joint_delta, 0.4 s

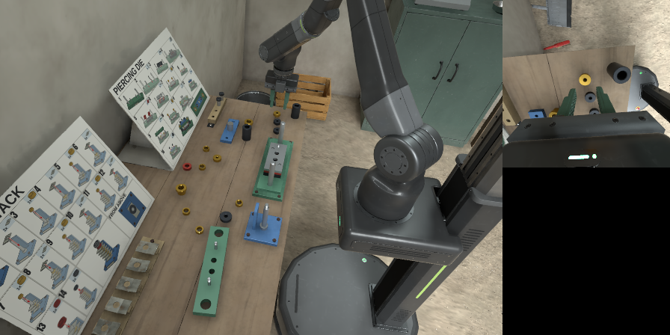R joints 44 48 85 0 47 -130, 386 -406 62, 0 0 -100, -100 7 0, 38. Torso joints 465. Base. Camera 381 665 775, 6 -71 -70, -99 -14 6

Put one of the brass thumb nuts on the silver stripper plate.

R508532485497479494500 B500500500
